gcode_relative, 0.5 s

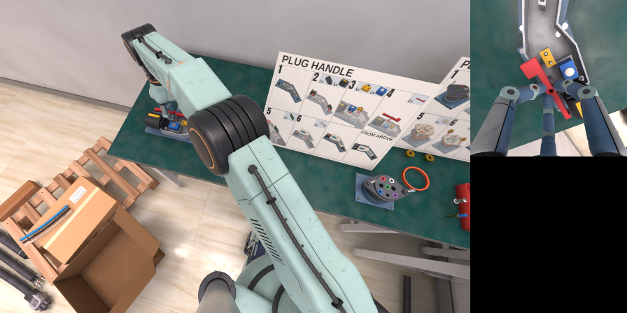R 288 609 66, -5 -2 -100, -70 72 2, 13, tips 0 -13 145, 16 8 147, -11 6 145. Base. Camera 28 235 642, 32 16 -93, 45 -90 0

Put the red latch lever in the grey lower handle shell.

G91 G1 X0.3 Y-0.7 Z-5.9 A0.0 B0.0 C0.0 S0.4
